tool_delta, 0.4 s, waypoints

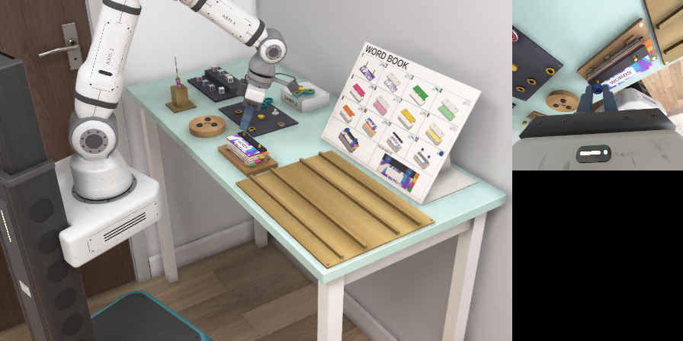R -60 731 1463, -33 94 3, -8 0 -100, 18. Base. Camera 810, -2 51 86, 100 4 0

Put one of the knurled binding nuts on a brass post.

R503501515500500500498 B500500500
